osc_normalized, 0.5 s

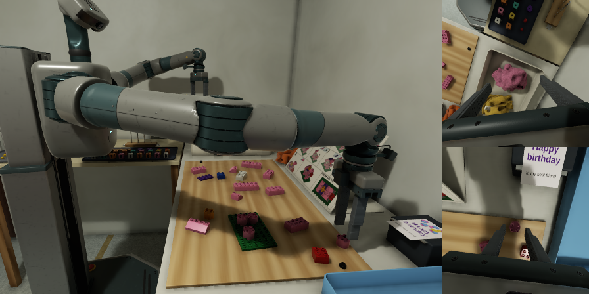R 738 -506 63, 0 0 -100, -22 -98 0, 50. L 539 479 291, 0 0 -100, -35 94 0, 128. Base. Camera 279 -931 429, 26 92 -28, 96 -27 2

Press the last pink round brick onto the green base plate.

[0.000, 0.004, -0.187, 0.000, 0.000, 0.000, 0.22, 0.000, 0.000, 0.000, 0.000, 0.000, 0.000, -1.00, 0.000, 0.000, 0.000]
